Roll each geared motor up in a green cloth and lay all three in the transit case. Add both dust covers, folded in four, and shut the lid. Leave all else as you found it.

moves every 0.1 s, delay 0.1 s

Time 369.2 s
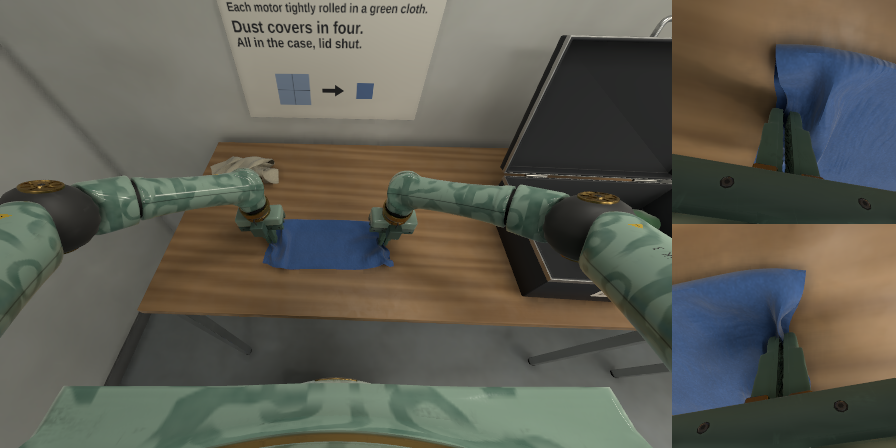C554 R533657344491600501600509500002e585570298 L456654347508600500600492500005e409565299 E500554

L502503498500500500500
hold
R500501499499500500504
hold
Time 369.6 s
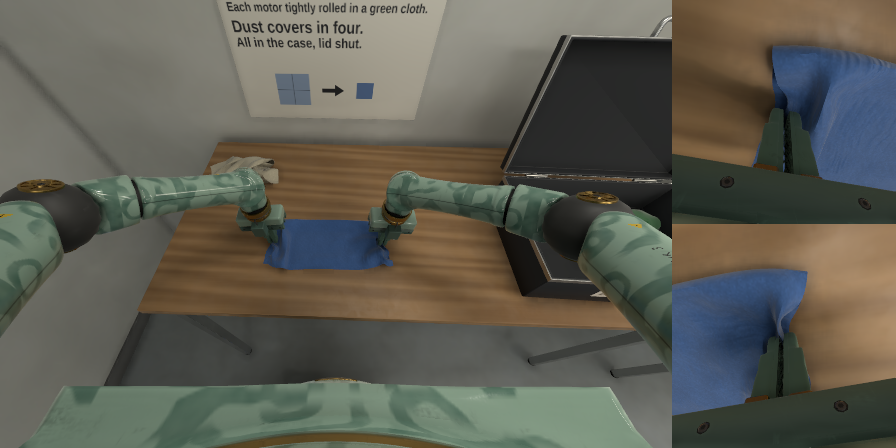C554 R533656344491600501600509500002e584570298 L456654347508600501600492500004e409565299 E500554

hold
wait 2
R499496500 L501499498
R499490500 L502493498
R499485500 L502490498
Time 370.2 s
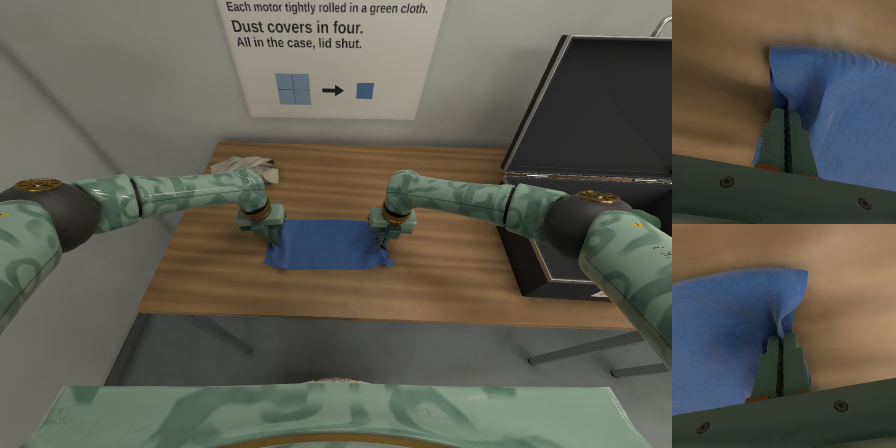C554 R532655343491600500600509500002e584570298 L457653346508600501600492500002e409564299 E500554

R499484499 L502487499500500500497
R499485500500500499500 L502487499
R499485500 L502487500499500500500
R499485499 L502487500499501501504
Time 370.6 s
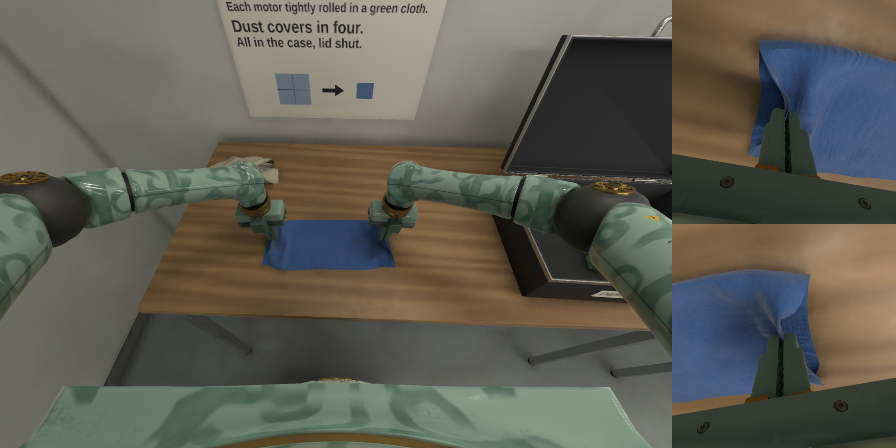C554 R532649344492600500600508499002e586567299 L457648346508600500600492500002e408562299 E500554

R499486500 L502487499
R499492499 L501492499500500500500
L500497500
hold
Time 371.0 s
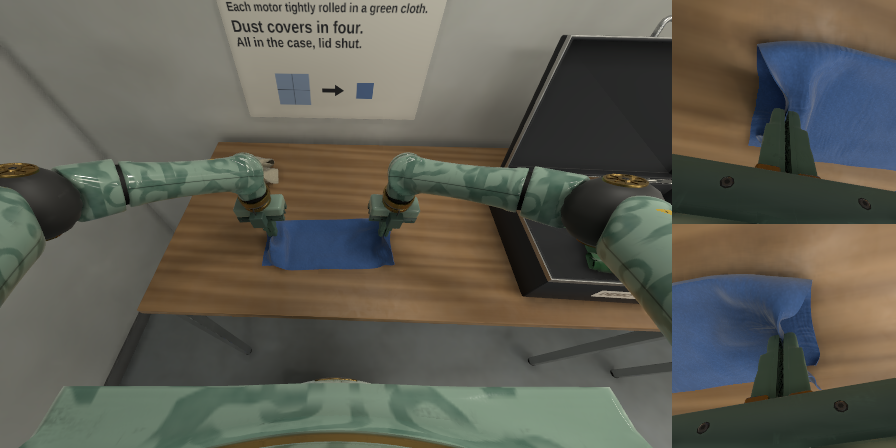C554 R532644343492600500600508499002e588564300 L458644346508600500600492499002e407559300 E500554

hold
hold
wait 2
R501505500501500499500 L500504500
R501510500 L500509500500500501500
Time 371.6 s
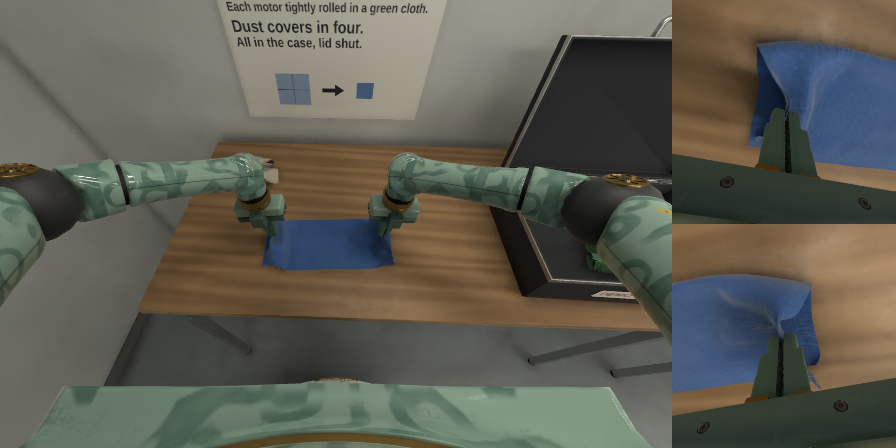C554 R532645343492600500600508499002e588564299 L458644346508600500600492499002e407559299 E500554

R501512500500500499500 L500512499
R501511500500500499500 L500511499500500501500
R501511499500500498500 L500511500500500502500
R501512499 L500511500
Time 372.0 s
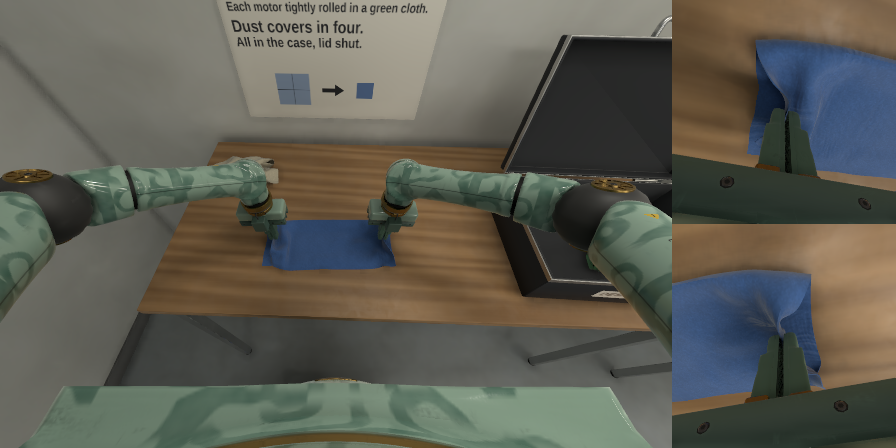C554 R532649344494600500600506499002e586566299 L458648346507600499600493499002e409562299 E500554

R501512500501500499500 L500511500501500501500
R501511500501500499511 L500510499501500501512
R501507499500500499500 L500506499
L500502500
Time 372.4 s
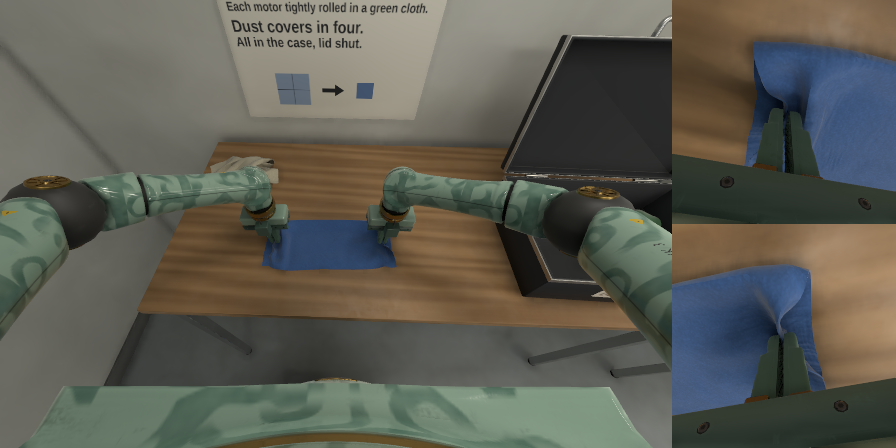C554 R532654344496600501600504500008e584569299 L458653346504600500600496499014e411564299 E500554

hold
hold
R500499500
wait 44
R500500500500500500514 L500500500500500500513
hold
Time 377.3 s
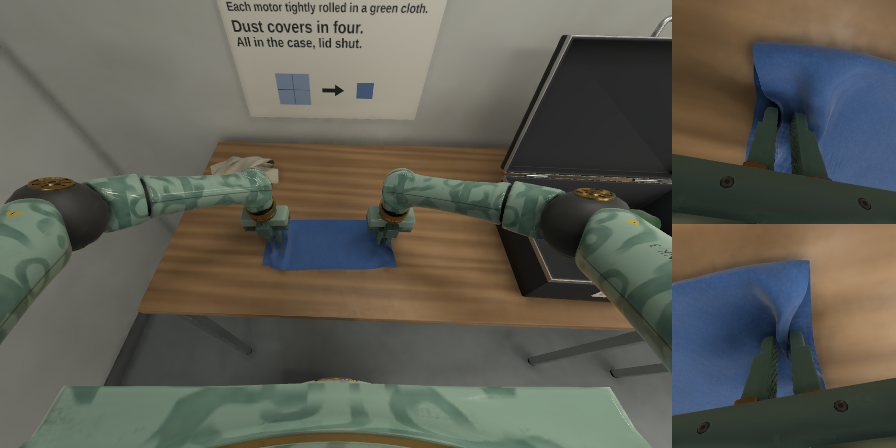C554 R533655344496600500600504500013e583569299 L458654346504600500600496499014e412565299 E500554

hold
hold
R500500499500500500513 L500499499500500500514
hold
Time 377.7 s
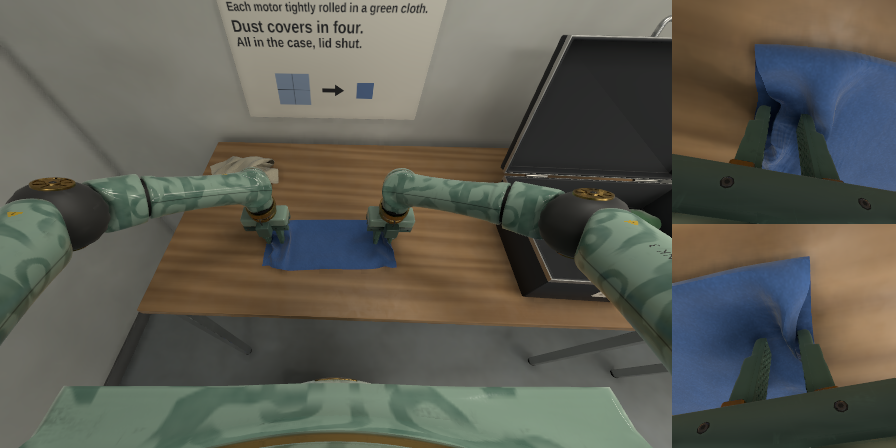C554 R533655344496600500600504500027e583570299 L458654346504600500600496499027e412565300 E500554

hold
hold
L500500500
L500500500500500500497
L502500499
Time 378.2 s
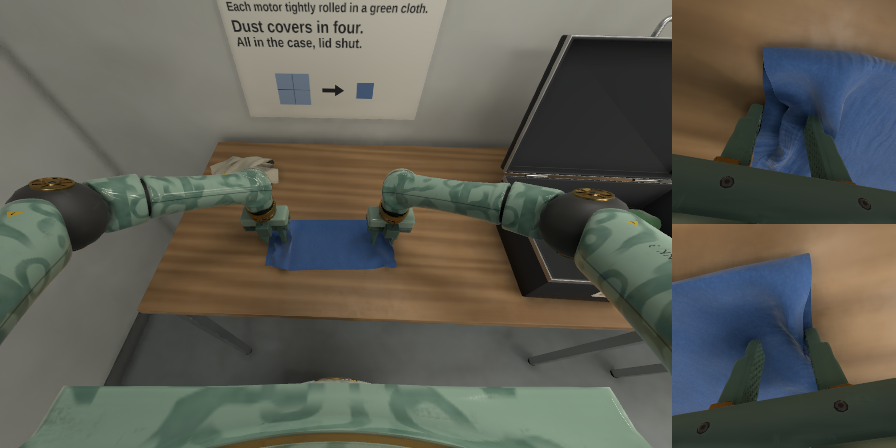C554 R533655344496600500600504500040e583570299 L458654346504600500600496499040e412565300 E500554

L503500499500500500497
L503500500
L503500500
hold
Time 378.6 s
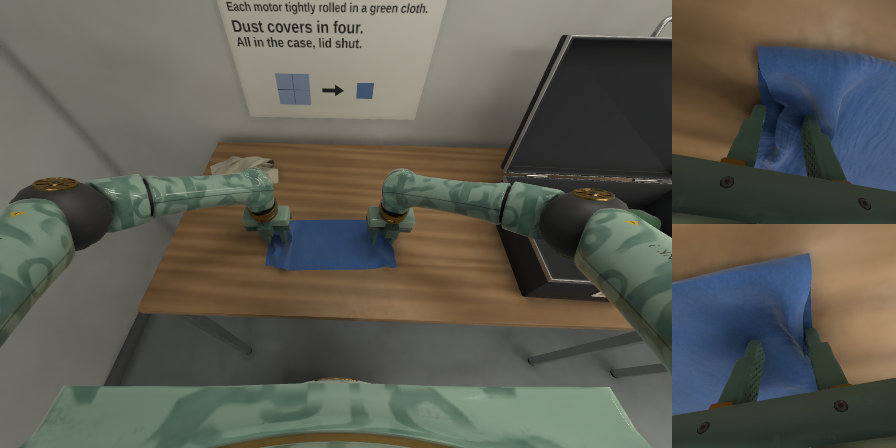C554 R533655344496600500600504500040e583570299 L459654346504600500600496499035e413565300 E500554

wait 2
R500500500 L500500499
R500502500 L500502499
R499503499 L500503500
R499504499 L500504500
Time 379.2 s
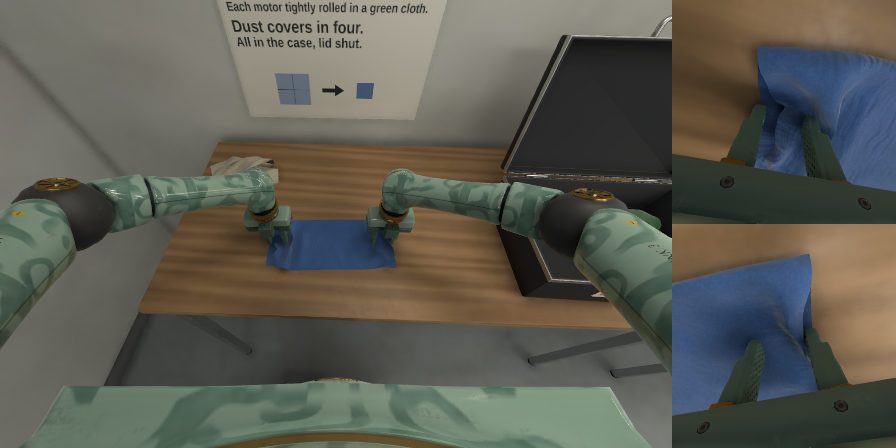C554 R533656344496600500600504500040e583570299 L459655346504600500600496499035e413566300 E500554

R500504500 L500504499
R500504500 L500504499
hold
hold
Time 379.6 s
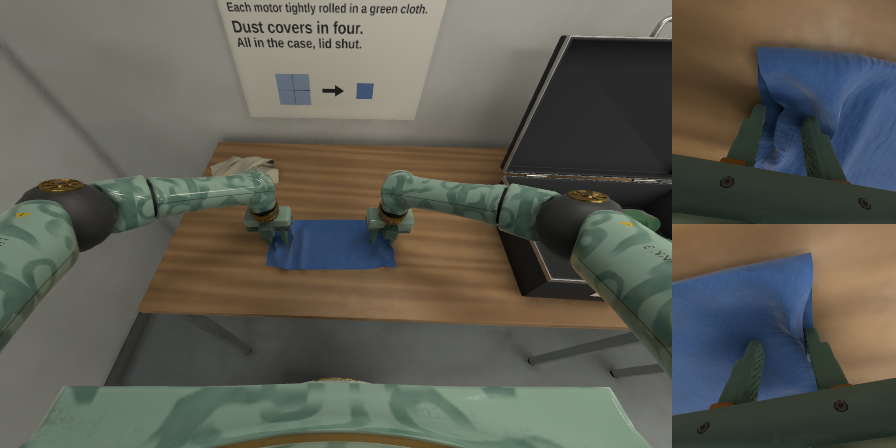C554 R532657344496600500600504500041e582570299 L459655347504600500600496499035e414566300 E500554

R500504500500500500496 L500504499499500500497
R499504500 L501504499
R497503500500500501496 L502503499500500499496
L503503499500500499500
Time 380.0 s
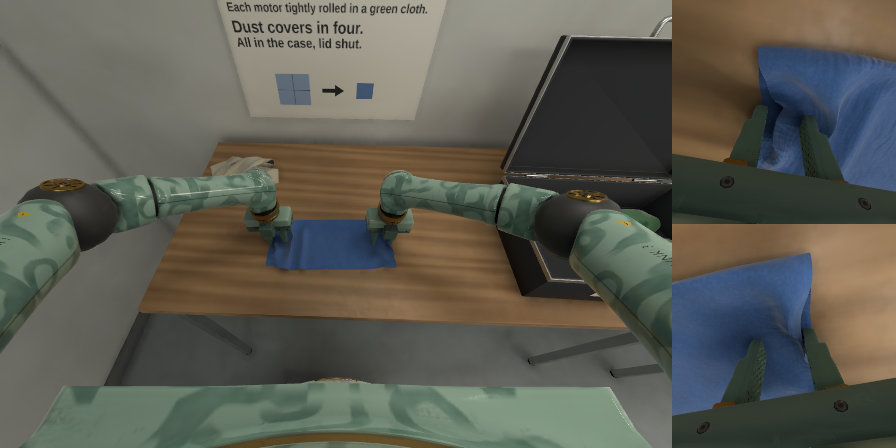C554 R532657344497600500600503499037e582570299 L459655347503600500600497499032e414566300 E500554

R497503499500500501495 L503504499500500499496
R497503499 L503504499
R497503499500499501496 L503503499499500499496
L503503499
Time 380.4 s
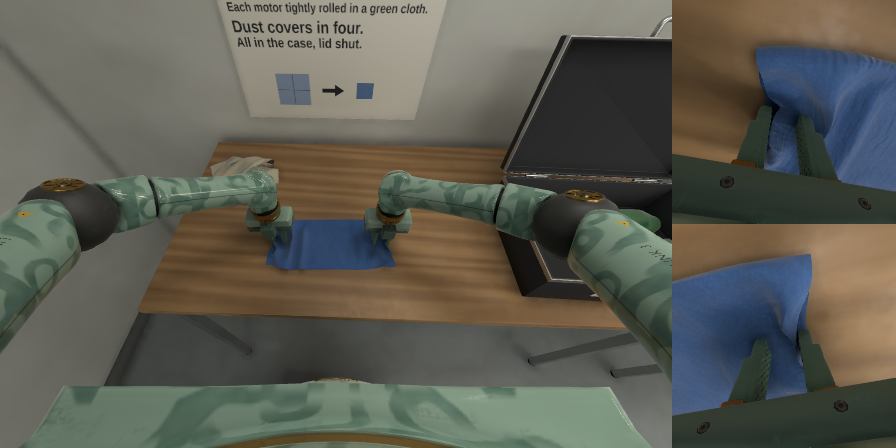C554 R531657344497600501600503499028e581571299 L460655347503600501600497499025e414566300 E500554

R497503499500500501496 L503503499500500500496
L503504499500500500500
R497503500500500500495 L503504499500500499496
R497504500
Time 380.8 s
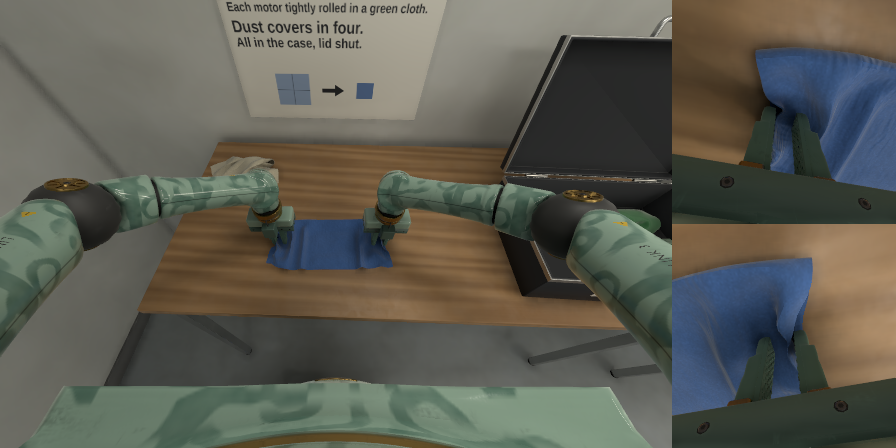C554 R531657344497600501600503500021e581571299 L461655347503600500600497499018e415566301 E500554

R497503500500500501496 L502503499499500500496
R497503499 L503503499499500500500
R497504499499500501496 L503504499500500500497
R497504499 L503504499
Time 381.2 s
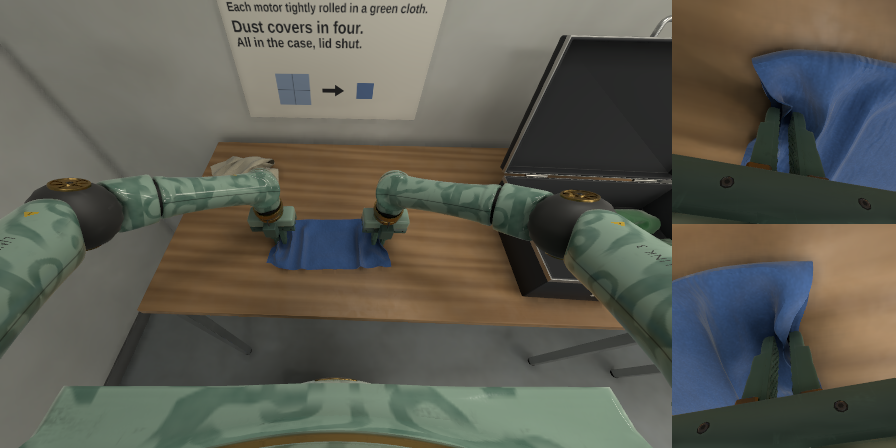C554 R530657344496600501600504500013e580571299 L462655346503600500600497500011e416566301 E500554

R497503499500500500497 L502504498499500499497
R497503499 L503504499
R498503499500500500497 L503504499500500500500
R498504499
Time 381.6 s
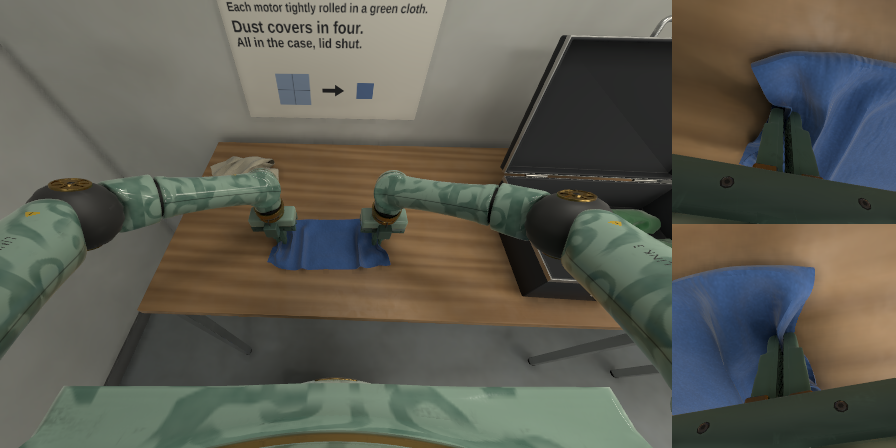C554 R529657344497600501600503500002e579571300 L463655346504600500600496499004e416566301 E500554

R498504499 L502504499500500500497
R498503499500500501504
L501503499
hold
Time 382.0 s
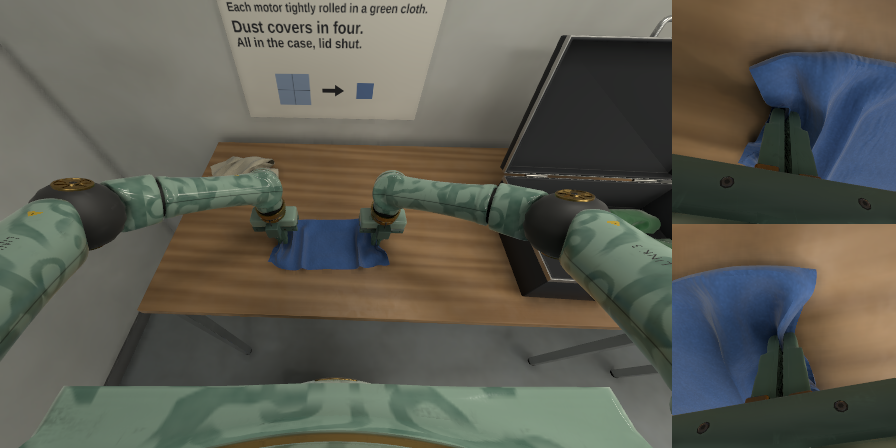C554 R528657344496600501600504500002e579571300 L463655346504600500600496499003e416566301 E500554

hold
L500504499500500500504
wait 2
L500503499
R502503500 L497503499
R504502500 L493503499
R506502499 L491503499
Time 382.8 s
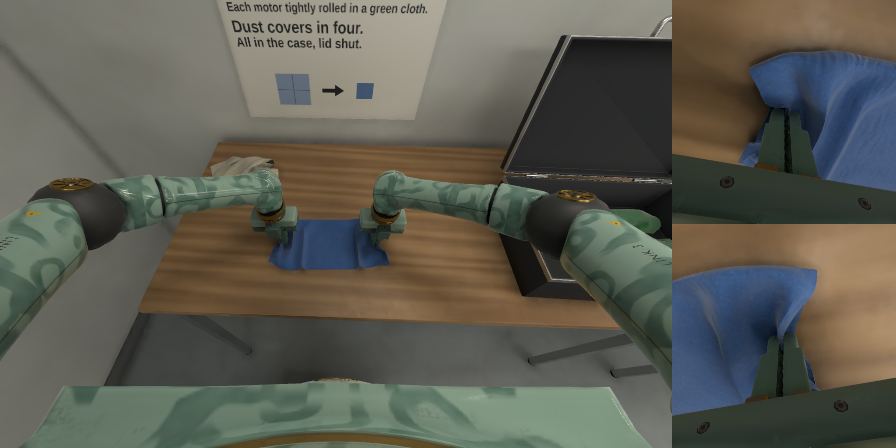C554 R528657344496600501600504500002e579571300 L463655346504600500600496499003e416566301 E500554

R507502499 L490503499
R507502500 L490503499
R507502500 L490503499
R507502500 L490503499
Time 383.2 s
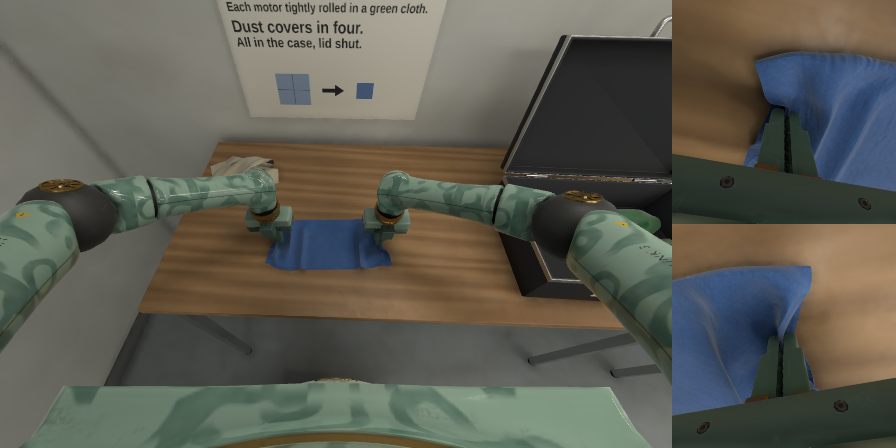C554 R530656344495600501600505500002e581571299 L460655346504600500600496499003e413566300 E500554

R507502500 L490503499
R507502499 L489503499
R507502499500500499510 L489503499499499501510
R505502500500500499507 L492503499499500501506
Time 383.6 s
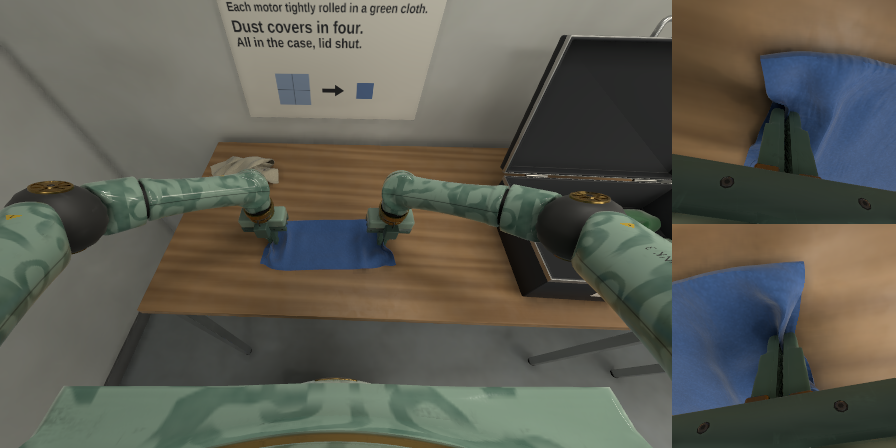C554 R533656344496600501600504500002e583571298 L456655346504600500600496499003e411566299 E500554

R505502500500500500509 L495502500500500500500
R504503500 L495502500500500500505
R504503499499500500506 L495503499500500501511
R505502499 L496503499
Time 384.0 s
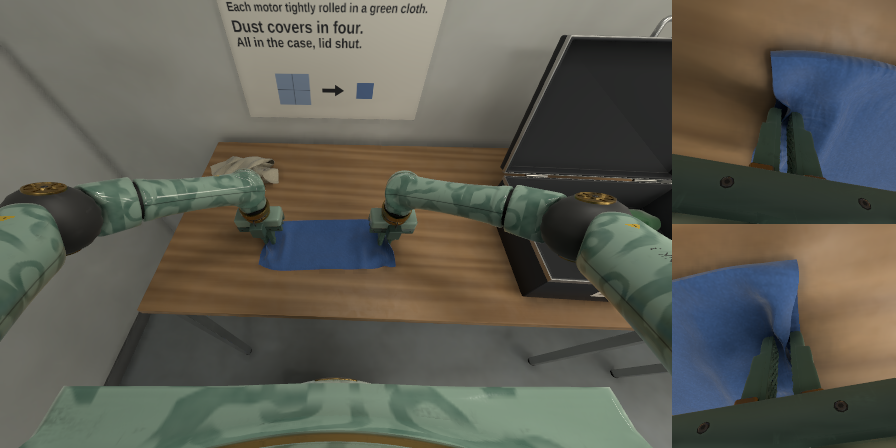C554 R534656344496600501600504500013e584571298 L454655346504600500600496499012e410566298 E500554

R505502500 L496502499
hold
R502502500
L498502500
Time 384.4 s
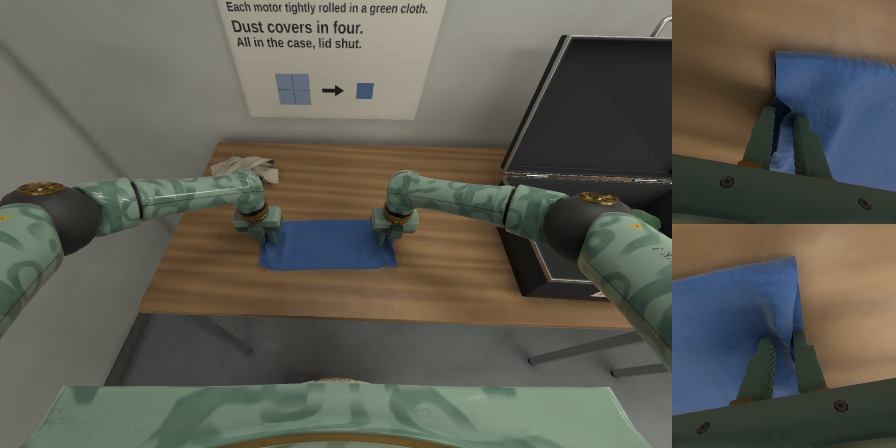C554 R535656344496600500600504500019e585570298 L453655346504600500600496499019e409566298 E500554

hold
hold
hold
R501499500500501497500 L499500500500500502500
R501497500501501495508 L499498500500500504509
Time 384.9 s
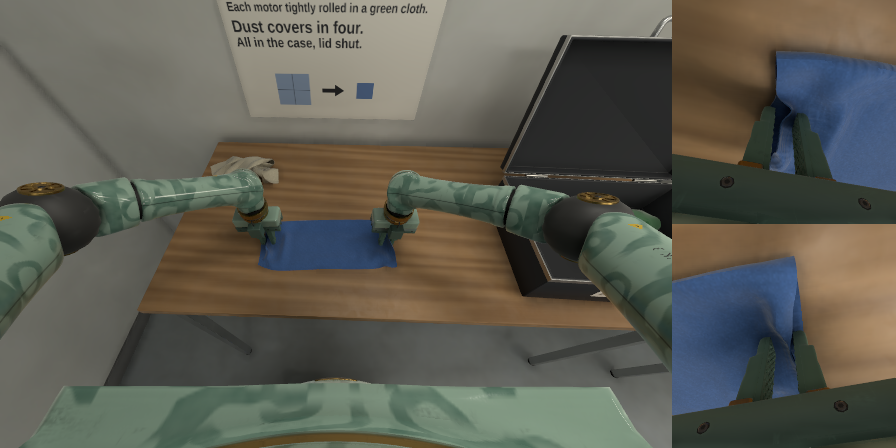C554 R535656344496600500600504500019e585570298 L453655346504600500600496499019e409566298 E500554

R498497500 L502498500
R496498499500500499509 L504499499500499501517
R495499499 L505499499
R495500500 L505499500500500500500
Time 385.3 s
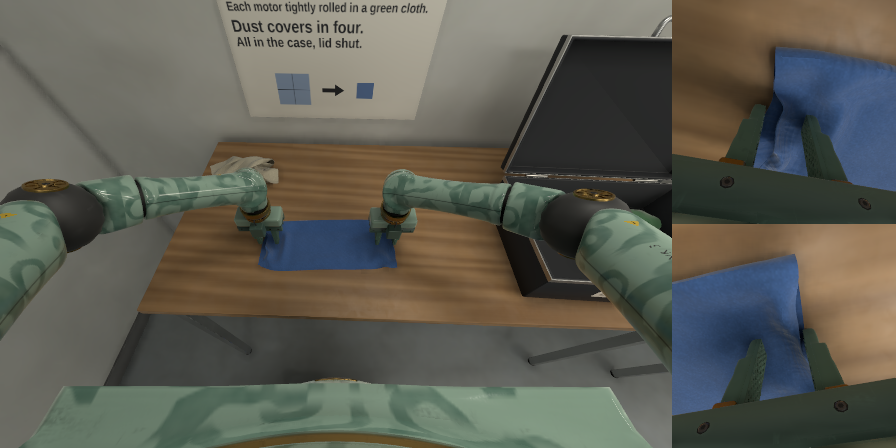C554 R535656343500600501600500499036e583570299 L453654346500600500600500500036e410565299 E500554

hold
L501500500
hold
hold
hold
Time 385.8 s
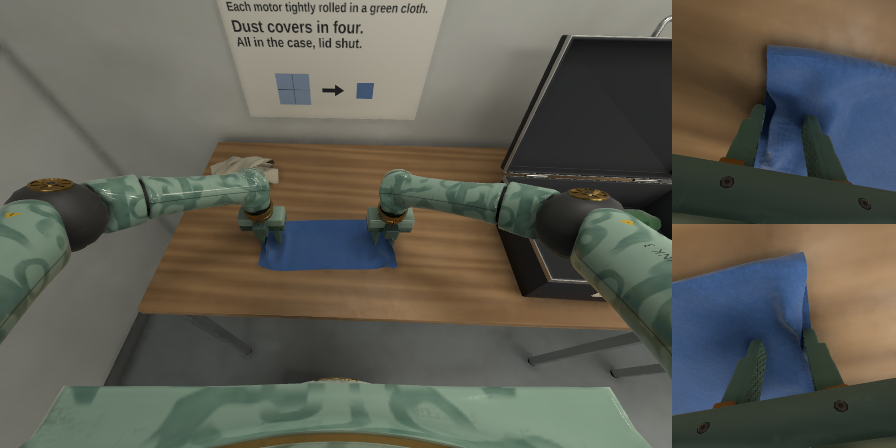C554 R534656344500600501600500499036e582570299 L455654346500600500600500500036e412565299 E500554

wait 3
R500501500 L500501499
R500502500 L500502499
R500503500 L500503500
R500503499 L500504500
R500504499 L500505499
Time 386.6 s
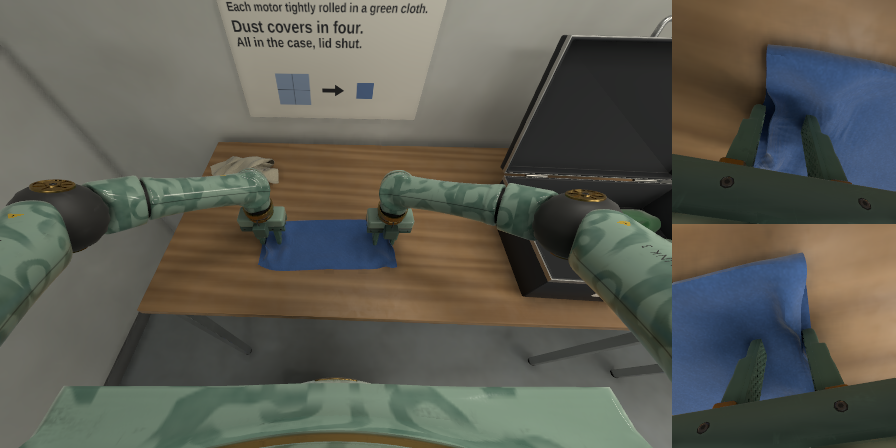C554 R534657344500600501600500499036e581570299 L455655346500600500600500500036e412566299 E500554

hold
L500504499
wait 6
L500504499500500499500
hold
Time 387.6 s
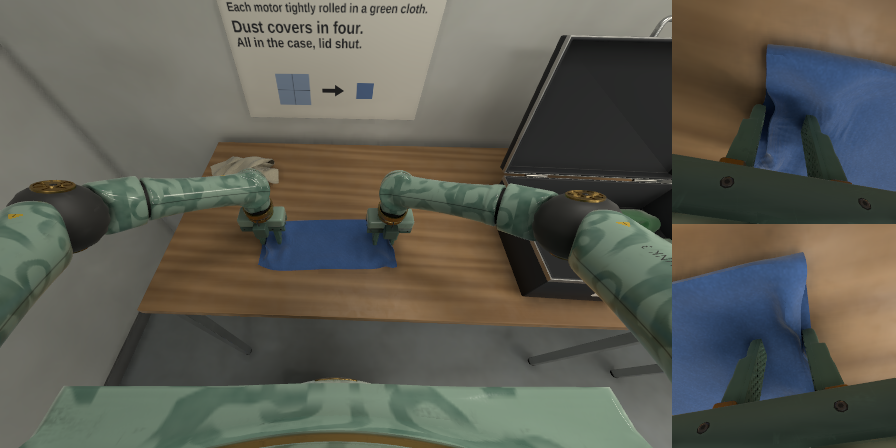C554 R534657344500600501600500500036e581571299 L455655347501600500600499500036e412566300 E500554

hold
hold
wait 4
R500503500500500500500
R500503500500500501496 L500503499499500500497
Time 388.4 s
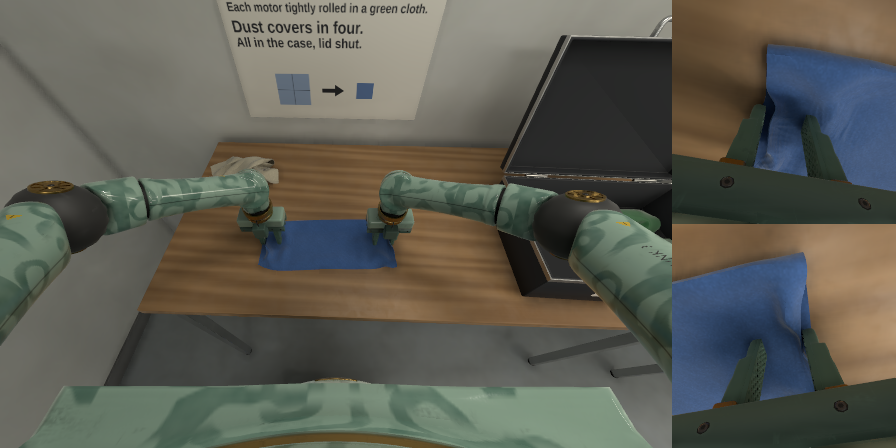C554 R534657344500600501600500500036e581571299 L455655347501600500600499500036e411566299 E500554

R499504500 L501504499
R499504499500501500496 L502504499500500500496
R498503499 L502504499
R498503500499500500496 L502504499500500500496
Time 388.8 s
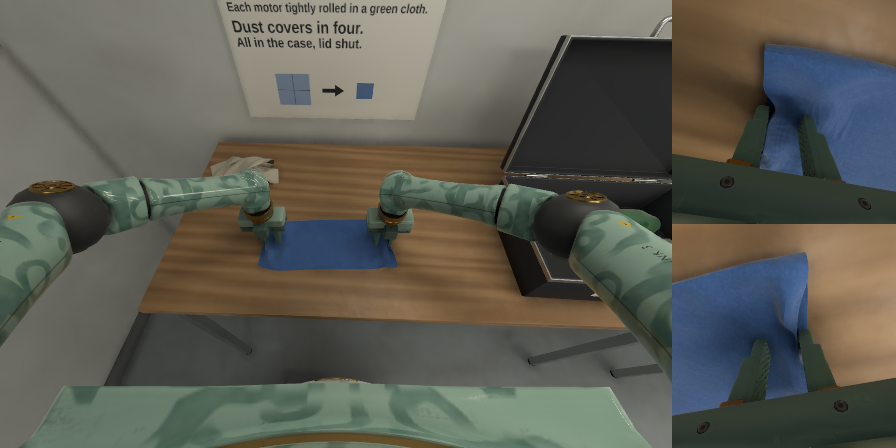C554 R533657344499600501600501499029e582571299 L455655347501600500600499500029e412566299 E500554

R497504500 L503504499
R498504500500500500496 L503503499499501500496
R498503499
R498503499500500500496 L502504500500500500496
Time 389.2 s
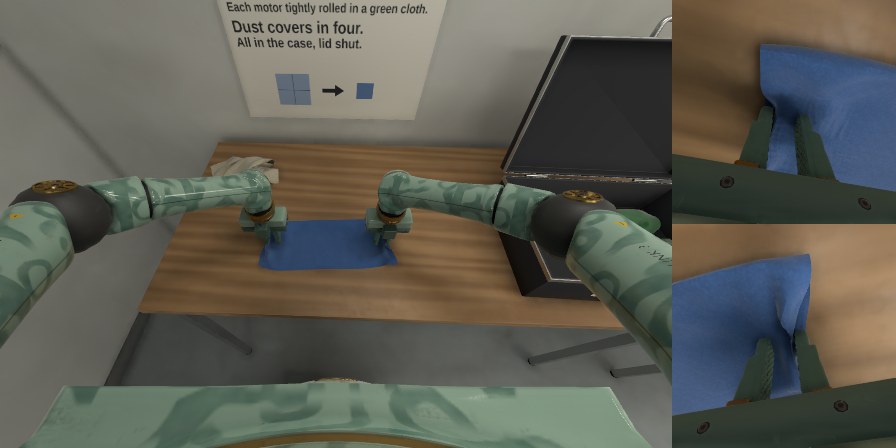C554 R533657344499600500600501499022e581571299 L456655346501600500600499500022e412566300 E500554

R497504499 L503504499
R497504500500500500496 L503504499500500500496
R497503500 L503504499
R498504499500500500496 L503504499499500500495
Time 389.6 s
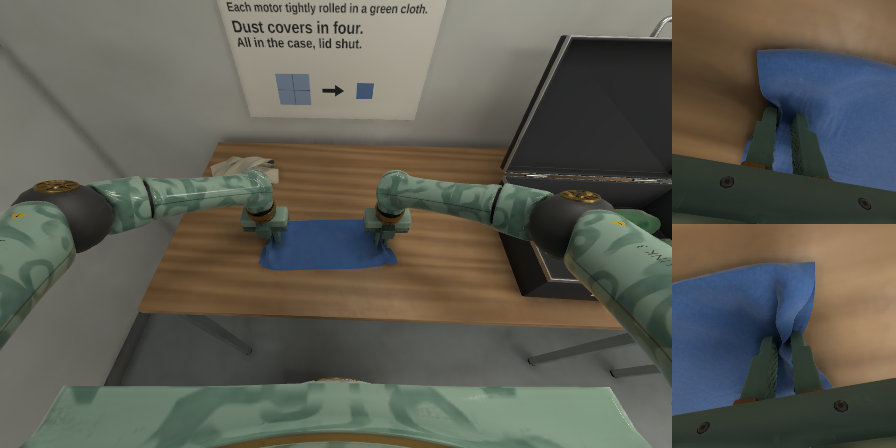C554 R532657344500600501600500499015e580571300 L457655347501600500600499500016e413566300 E500554

R497504499 L503504499
R497503499500500500497 L503504499500500499496
L503504499
R498504500500500500497 L503504499500500500497
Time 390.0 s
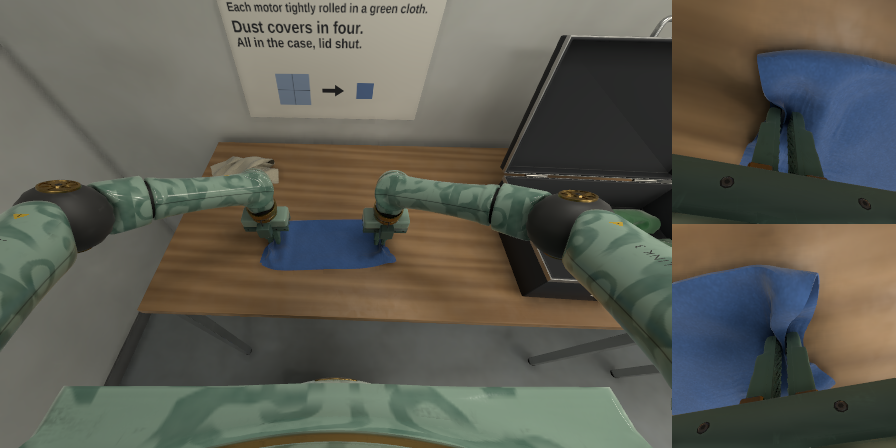C554 R531657344500600501600500499008e580571300 L457655346502600500600498500009e413566300 E500554

R497504500
R497503500499500500497 L503504500500501500497
hold
R498504499 L502504500
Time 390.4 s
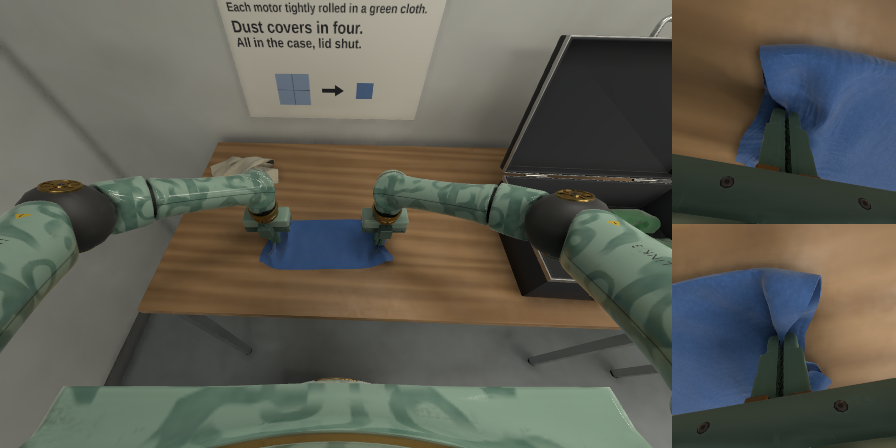C554 R530657344500600500600500499003e579571300 L458655346502600500600498500002e413566300 E500554

R498503499500500500504
hold
L501504499499500500504
hold
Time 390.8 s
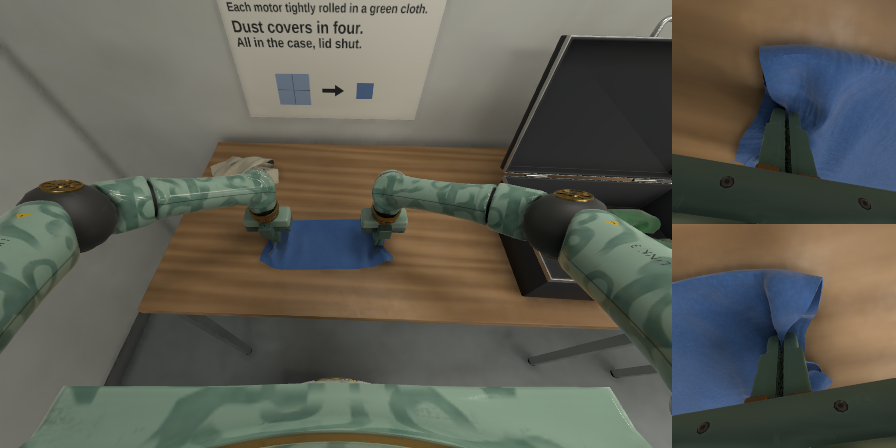C554 R530657344500600500600500499003e578571300 L458655346501600500600499500002e414566300 E500554

L501504499500500500500
hold
hold
hold
R499498499 L501498499
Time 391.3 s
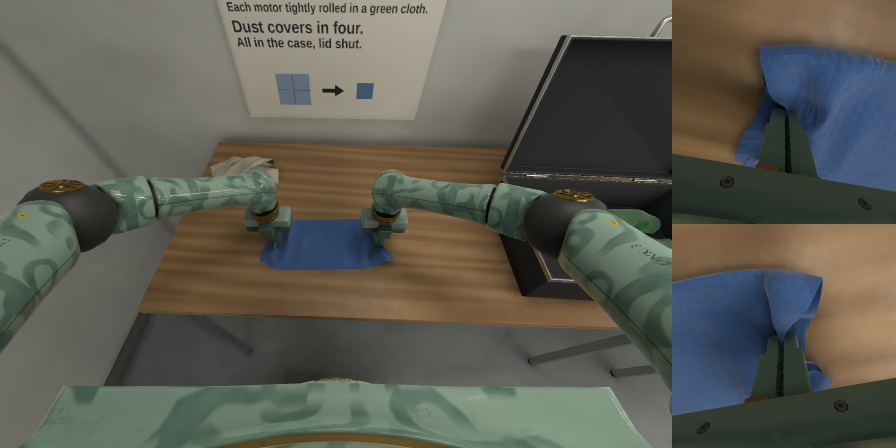C554 R530657344500600500600500499003e578571300 L459655346501600500600499500002e414566300 E500554

R498492499 L502493499
R498487500 L502488500
R498485499 L502486500500500501500
R498485499 L502486500
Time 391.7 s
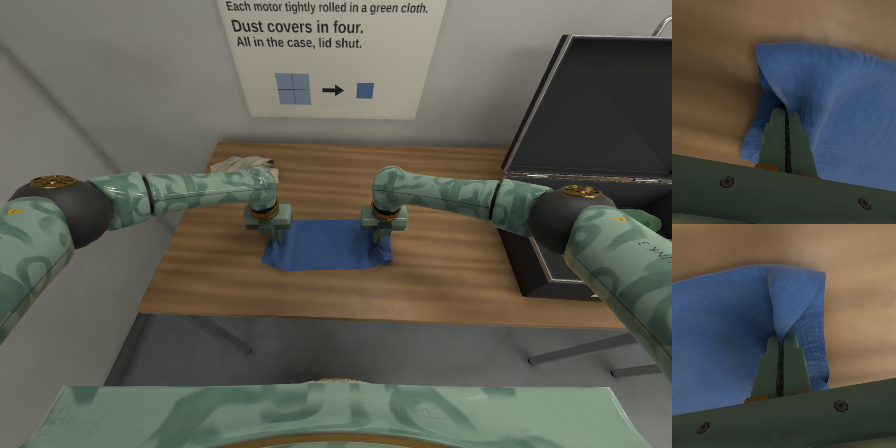C554 R529653344500600500600500499003e580569300 L459651346501600500600499500002e413565300 E500554

R498486500 L502486499
R498487500 L502486500
R499487499 L501487500
R499491499 L501493499499500501500
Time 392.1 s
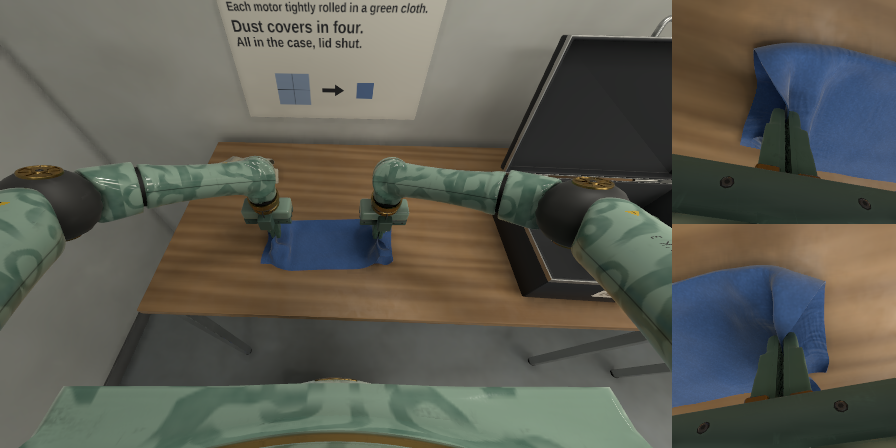C554 R528647344500600500600500499003e581566301 L460646346501600500600499500002e412561301 E500554

R500497499
hold
hold
L500499500
hold
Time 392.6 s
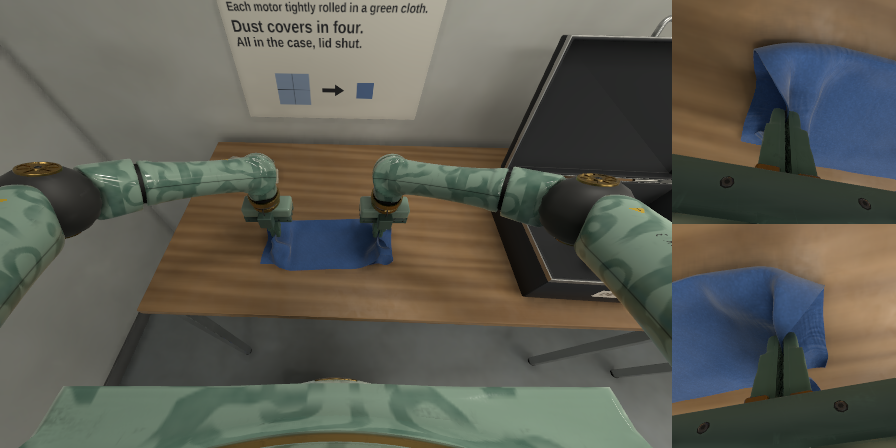C554 R528646344500600500600500499003e582565301 L460644346500600499600500500002e412560301 E500554

hold
L500500501
hold
hold
hold
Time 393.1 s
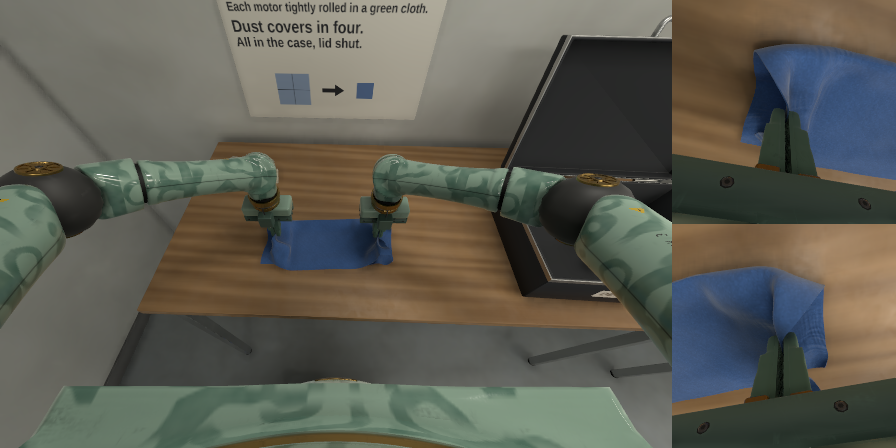C554 R528646344500600500600500499003e582565301 L460644346500600499600500500002e412560301 E500554

L500499499
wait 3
R501504500 L500505500500500499500
R502508500 L500509499
R503510499 L500511499501500498500
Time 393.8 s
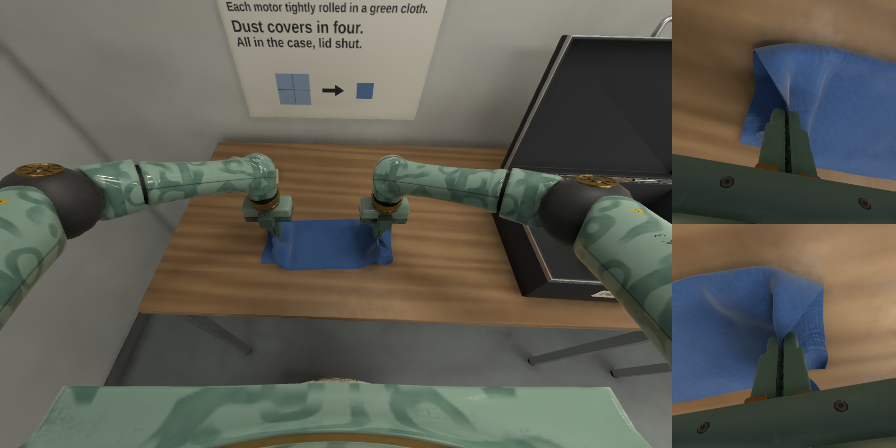C554 R528647344500600500600500499003e581566301 L460646346500600499600500500002e412561301 E500554

R503510499500499500500 L500511499
R502510500 L499511499
R502510500 L499511499501500499500
R503510499 L500511499501500498500
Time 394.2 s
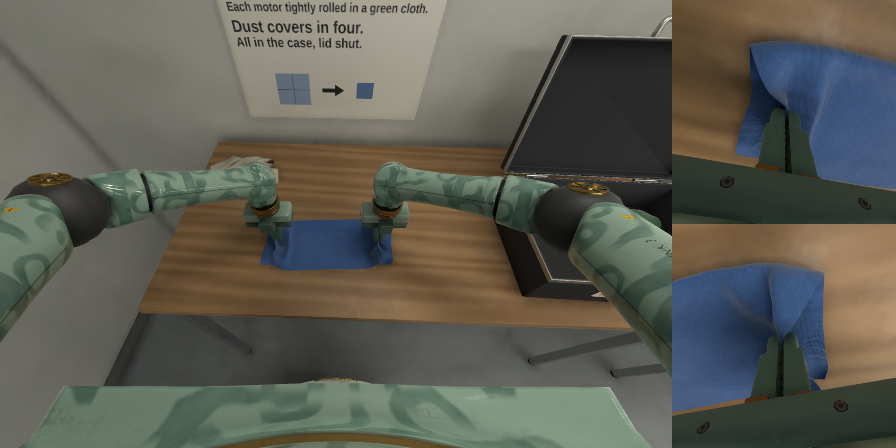C554 R530651344500600500600500500003e581568300 L460651346502600500600498500002e412564300 E500554

R502509499 L500510499500500498500
R501505500 L500507499
hold
hold
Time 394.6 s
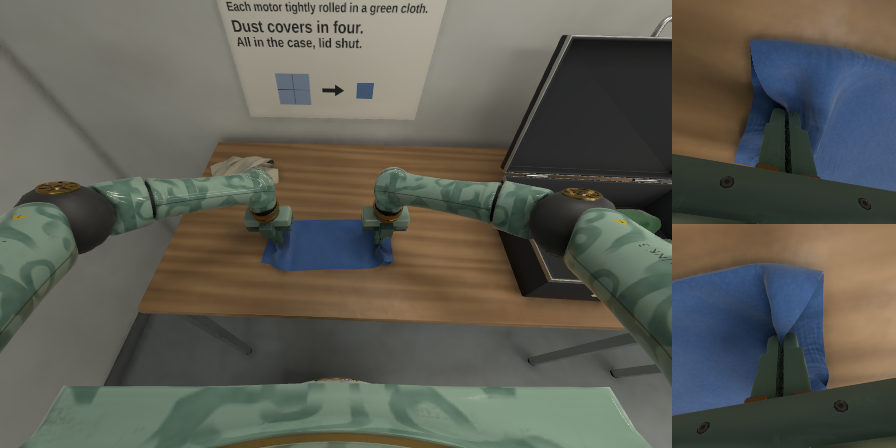C554 R530654344500600500600500500003e580570299 L460654346504600500600496500002e413566299 E500554

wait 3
L500500500
L499501499
L497502499
L495502500
L495501500
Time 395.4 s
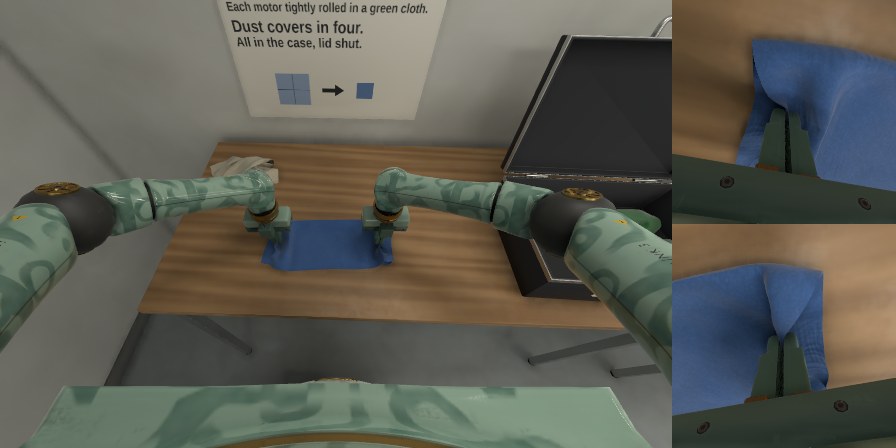C554 R530654344500600500600500500003e580570299 L459655346504600500600496500002e413567299 E500554

L495501499500500500510
L496501499500500500506
L496501500
L497500500500500500505
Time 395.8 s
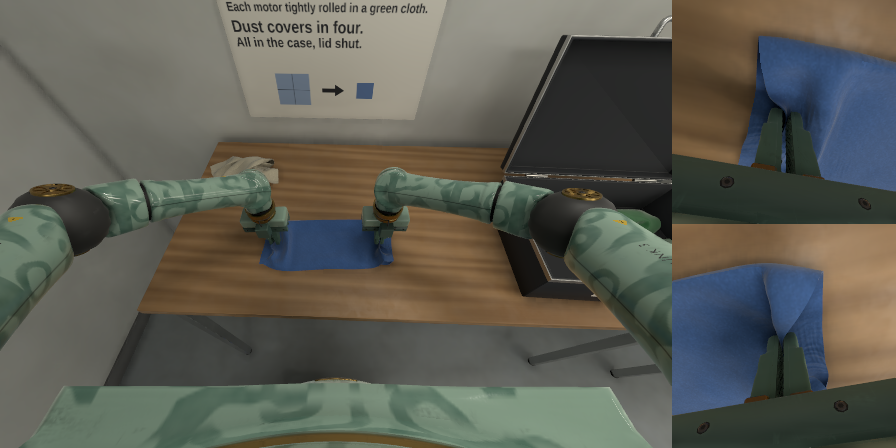C554 R530654344500600500600500500003e580570299 L457655346505600500600495499006e411567299 E500554

L497499499500500500510
L497500499
hold
L499500500
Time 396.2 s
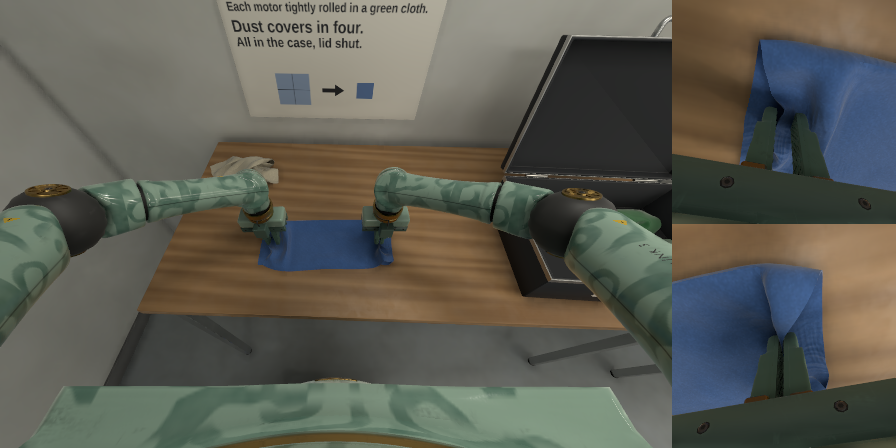C554 R530654344500600500600500500003e580570299 L456655346505600500600495499016e410567298 E500554

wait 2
R503499499500500500514 L498498499500500500509
R506498499500500500530 L497496499500500501517
R508497500 L497495500
R508496500500501500511 L496494500500500500508
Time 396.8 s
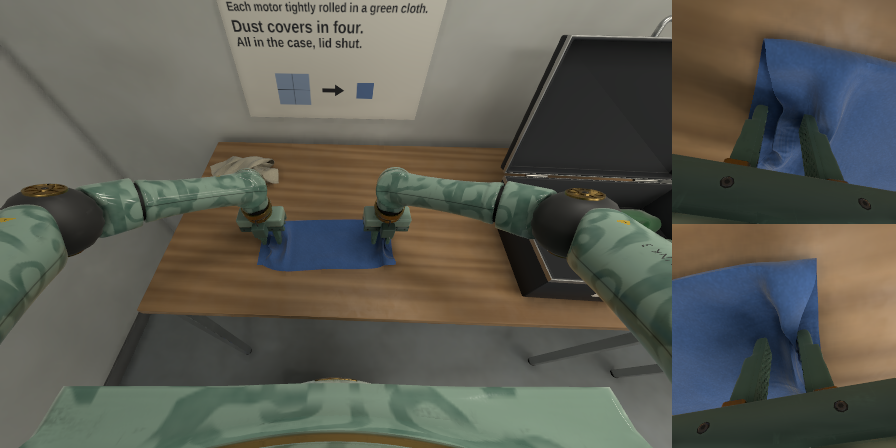C554 R532654343500600500600500500033e581570299 L455654346504600500600496499033e410566298 E500554

R508492500 L494491500
R508488499500500500511 L492489500500500500509
R509486499 L491488499
R507485499500500500506 L490487499
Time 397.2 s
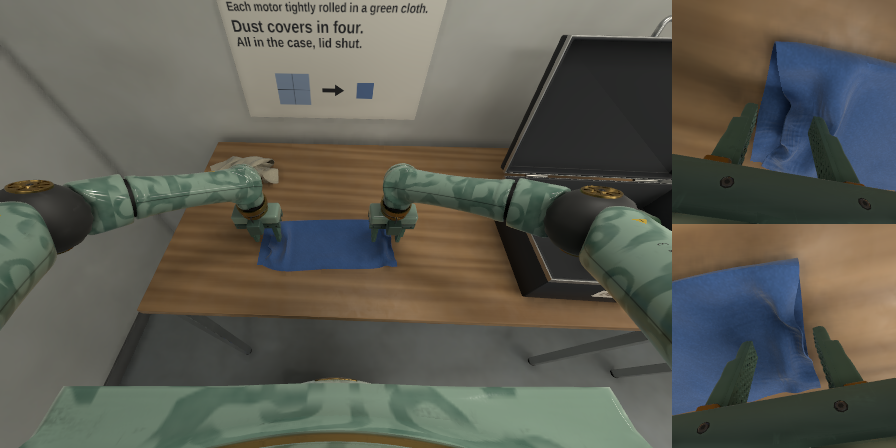C554 R535651343500600500600500499055e585568299 L453651346504600500600496499050e407564298 E500554

R497479500 L490481497500502500500
R485471501499500500505 L489476495500505501500
R479468501e491481510 L489473494500507502500
R478470501500500500503 L489472494499507502500
